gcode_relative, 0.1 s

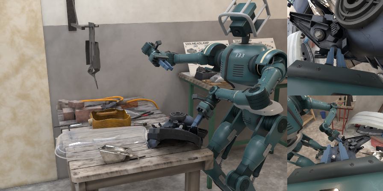R 415 -172 385, -15 88 -44, 95 25 17, 24. L 424 80 125, 68 3 -74, -65 -44 -62, 9. Base. Camera 1352 1289 694, -45 -85 -26, -88 47 -2

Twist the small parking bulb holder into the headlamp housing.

T2 G91 G1 X0.7 Y0.5 Z-0.8 A0.0 B0.0 C0.0 S0.0
